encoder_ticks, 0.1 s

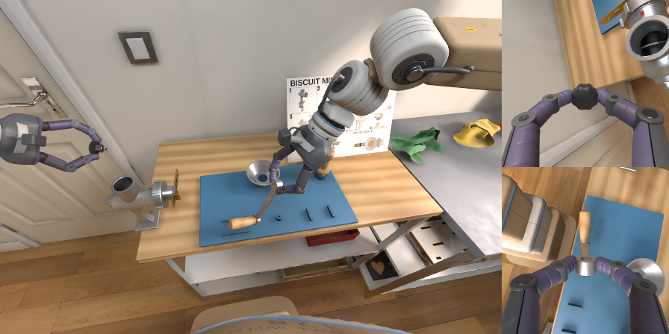R joints 107 38 -98 113 -58 21 161, 355 -114 216, -7 47 -88, 98 19 3, 17, tips 0 -16 145, 0 18 146. L joints 97 67 -85 104 -55 9 110, 497 298 255, 49 -50 -72, -74 20 -64, 23, tips 0 19 145, 0 -20 146. Torso joints 494. Base. Head -9 49. Camera 99 -12 580, 65 -10 -75, -16 -99 0
3269,2479,927,3335,1387,2292,3885,17,0,-16,145,0,18,146,3152,2810,1075,3230,1426,2153,3297,23,0,19,145,0,-20,146,494,0,0,2048,1944,2601

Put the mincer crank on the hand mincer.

3330,2360,905,3315,1314,2294,3806,3,0,7,134,0,-16,127,3152,2810,1075,3230,1427,2153,3297,8,0,-4,134,0,15,127,494,0,0,2048,1946,2601
